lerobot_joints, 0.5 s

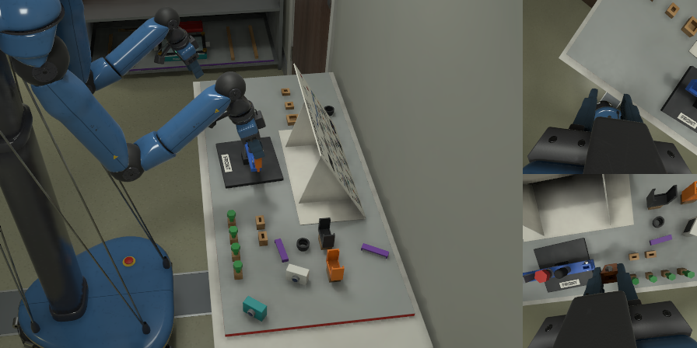R joints -16 15 110 -5 -108 11, 538 -109 231, 30 0 -95, 4 -100 1, 25. L joints 26 -11 128 0 -97 0, 388 362 180, 31 15 -94, 44 -90 0, 41. Torso joints 751. Base. Camera 387 -1350 1348, 9 71 -70, 99 -12 0
{"right_j1.pos": -16.0, "right_j2.pos": 14.6, "right_j3.pos": 109.8, "right_j4.pos": -5.1, "right_j5.pos": -107.8, "right_j6.pos": 11.3, "right_grip.pos": 27, "left_j1.pos": 26.1, "left_j2.pos": -10.5, "left_j3.pos": 128.1, "left_j4.pos": 0.1, "left_j5.pos": -97.4, "left_j6.pos": -0.3, "left_grip.pos": 43, "t1.pos": 750.6, "forward.pos": 0.0, "left.pos": 0.0, "turn_left.pos": 0.0}

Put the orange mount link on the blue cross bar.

{"right_j1.pos": -24.2, "right_j2.pos": 17.7, "right_j3.pos": 104.3, "right_j4.pos": -7.1, "right_j5.pos": -106.3, "right_j6.pos": 17.8, "right_grip.pos": 15, "left_j1.pos": 26.1, "left_j2.pos": -10.6, "left_j3.pos": 128.2, "left_j4.pos": 0.1, "left_j5.pos": -97.4, "left_j6.pos": -0.2, "left_grip.pos": 43, "t1.pos": 750.6, "forward.pos": -0.2, "left.pos": 0.1, "turn_left.pos": 0.0}
